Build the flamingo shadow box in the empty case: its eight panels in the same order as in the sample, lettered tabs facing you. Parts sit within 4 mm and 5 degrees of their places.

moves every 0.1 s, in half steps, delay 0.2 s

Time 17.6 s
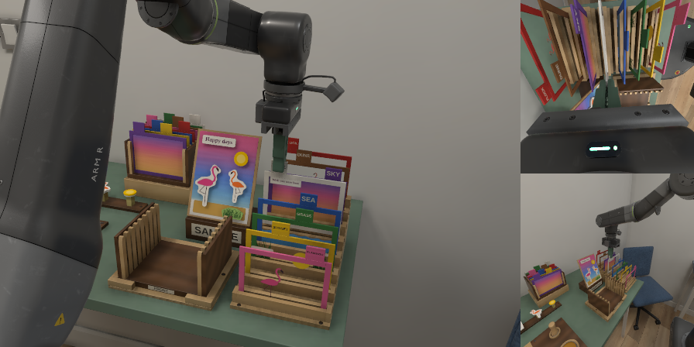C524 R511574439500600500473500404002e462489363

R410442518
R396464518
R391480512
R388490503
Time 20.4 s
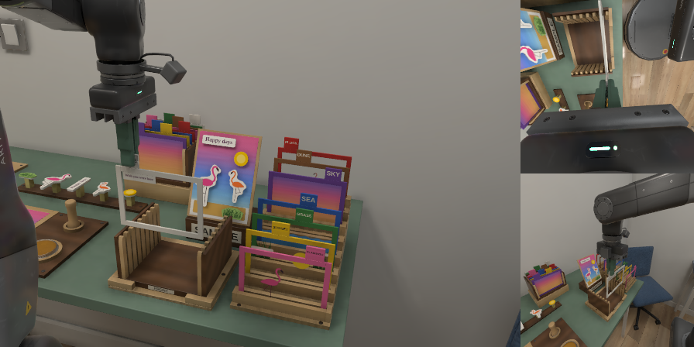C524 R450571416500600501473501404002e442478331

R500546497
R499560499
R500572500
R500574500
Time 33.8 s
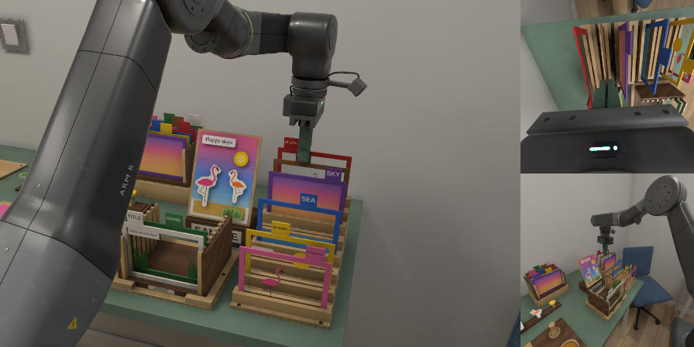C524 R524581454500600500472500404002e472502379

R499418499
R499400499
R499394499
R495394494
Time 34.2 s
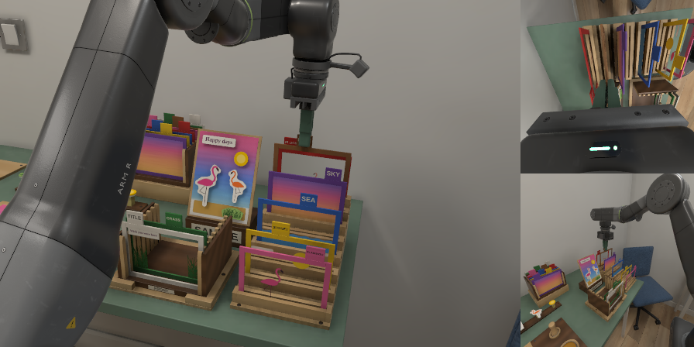C524 R524567454500600500472500404002e471500378

R486396491
R467416482
R442446470
R421480459
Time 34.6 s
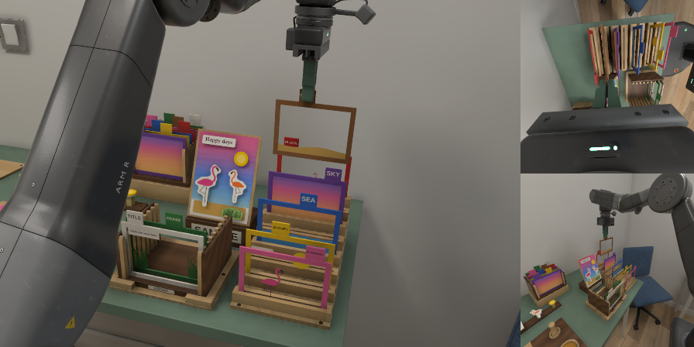C524 R522545453500600500472500404002e469498376

R412510453
R410528453
R410536453500498500500
R410536453
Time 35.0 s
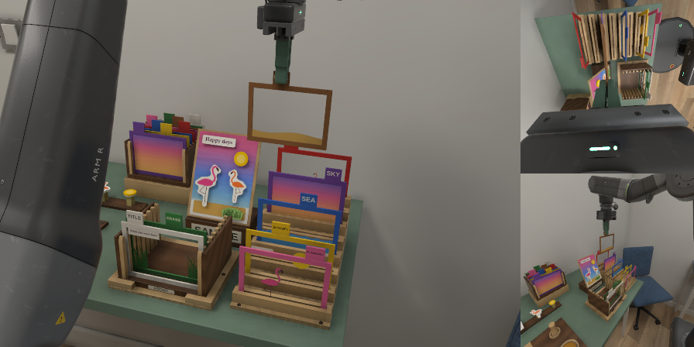C524 R506543444500600500472500404002e459488362

R410538453
R412540453
R414540455
R414542455
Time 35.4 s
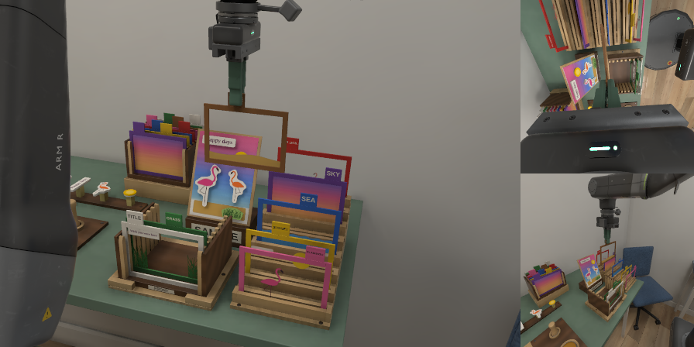C524 R487552435501600500473500404002e450482349

R414546455
R423548459
R437548465
R456542476
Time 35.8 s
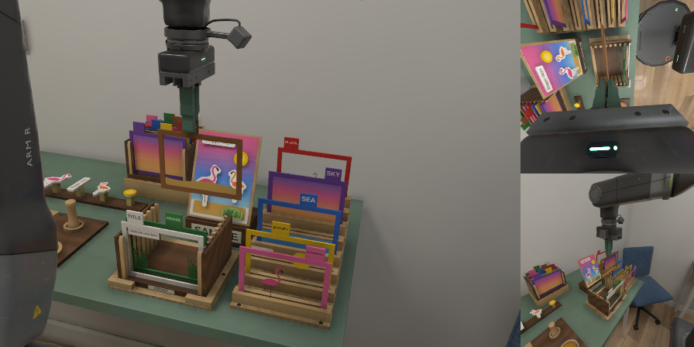C524 R468562426501600500473500404002e445479338

R476530487
R490518495
R497508497
hold
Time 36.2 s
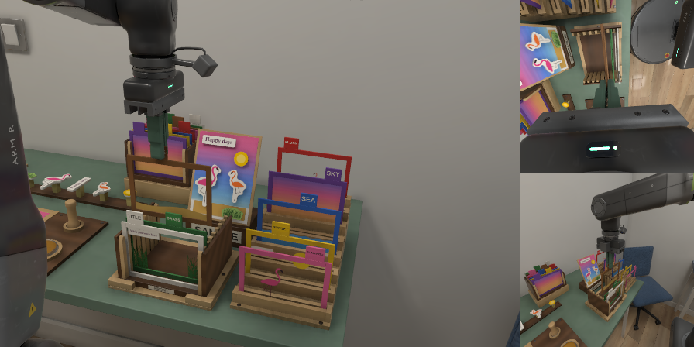C524 R461569422500600500473500404002e443478336

hold
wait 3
R500500500
hold
R501500499
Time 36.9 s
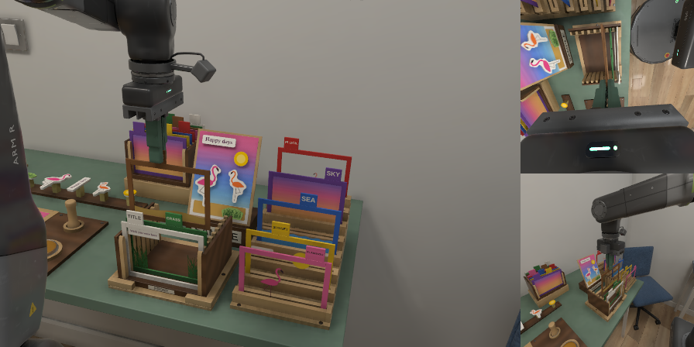C524 R460570421500600500473500404002e443478337

hold
hold
R500510500
R500524500
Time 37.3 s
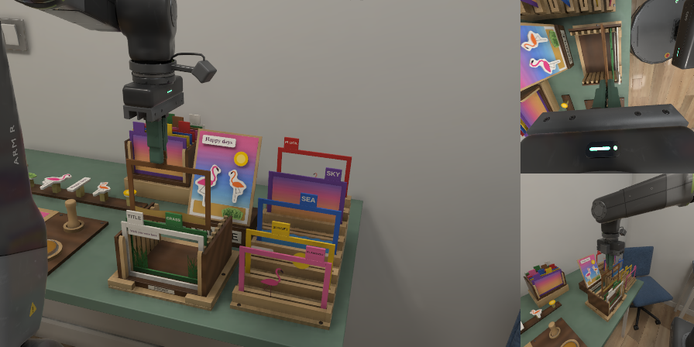C524 R460570421500600500473500404002e443478337

R500536500
R500546497
R499560499
R500572500
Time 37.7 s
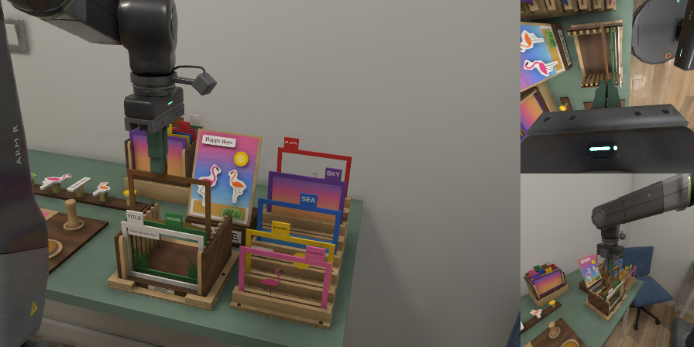C524 R460576422500600500473500404002e443479339

R500572500
R501564499
R500544497
R500528497501500499520
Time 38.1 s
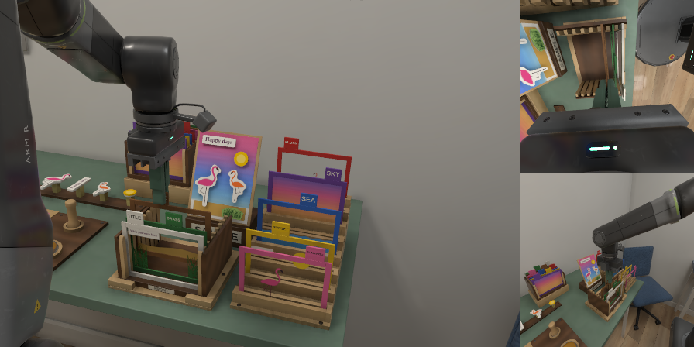C524 R460592422500600500473500404002e444481348

hold
hold
hold
hold
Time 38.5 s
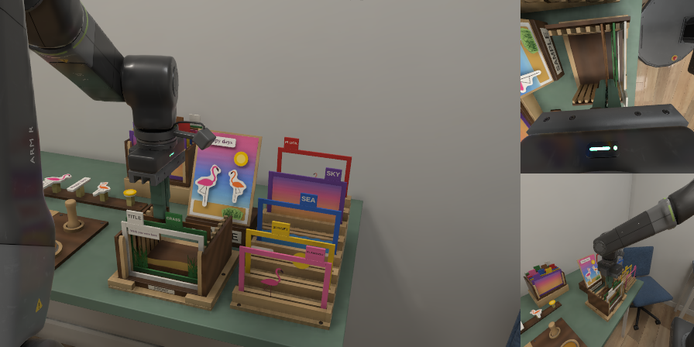C524 R460596422501600500473501404007e443482350

hold
hold
hold
R500482500
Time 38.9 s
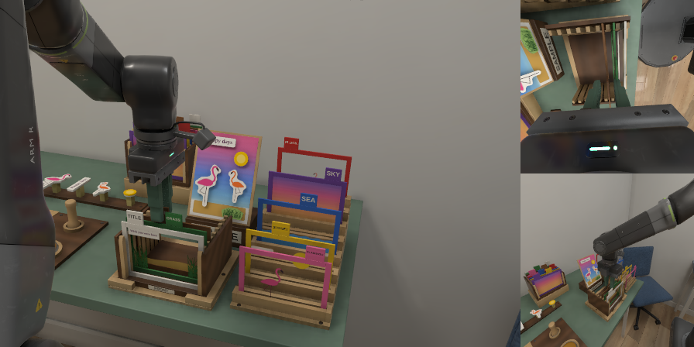C524 R460596422501600500473501404022e443482350

R501460499
R507430496
R517412492
R543422482
